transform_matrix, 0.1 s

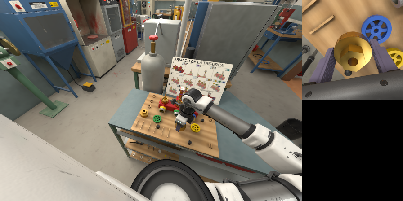R 588 -4 74, 0 0 -100, 97 -26 0, 58. Base. Camera 244 32 596, 63 28 -72, 40 -92 0
matrix: 0.260 0.966 0.000 0.588 0.966 -0.260 0.001 -0.004 0.001 0.000 -1.000 0.074; gripper: 0.058
base: 0.000 0.000 0.000

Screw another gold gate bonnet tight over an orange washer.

matrix: -0.156 0.988 -0.001 0.615 0.988 0.156 0.001 0.004 0.001 -0.001 -1.000 0.099; gripper: 0.051
